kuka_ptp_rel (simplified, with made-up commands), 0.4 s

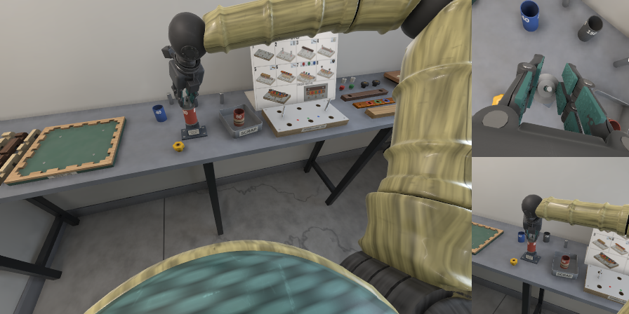R joints 127 35 72 117 88 64 65, 706 5 157, 52 19 -84, 34 -94 0, 29. Torso joints 466. Camera 127 -21 454, 65 -17 -74, -26 -97 0

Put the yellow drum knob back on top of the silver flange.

PTP_REL {A1 0.65, A2 0.07, A3 0.40, A4 -0.32, A5 1.04, A6 0.46, A7 -0.63}
GRIP(39.9)
